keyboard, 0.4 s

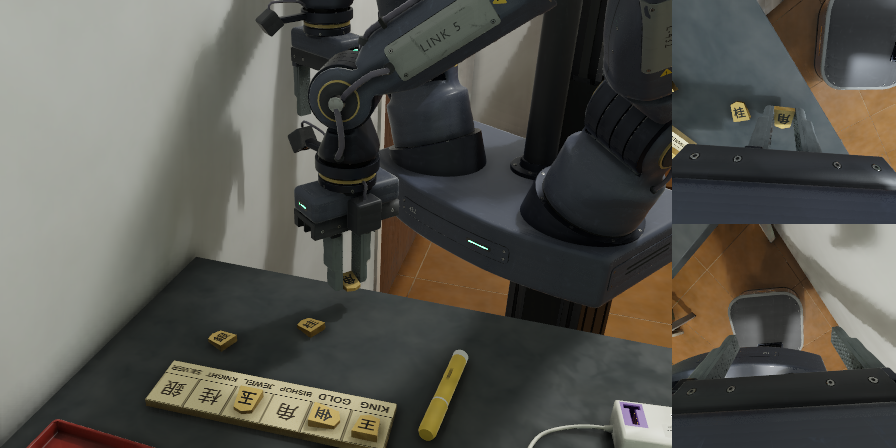R -13 318 896, 0 100 0, -61 0 79, 110. L 10 425 652, 0 100 0, 85 0 53, 23. Camera 469, 0 48 88, 100 1 0

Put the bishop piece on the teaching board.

L> a27 r2 s76 q16 x4
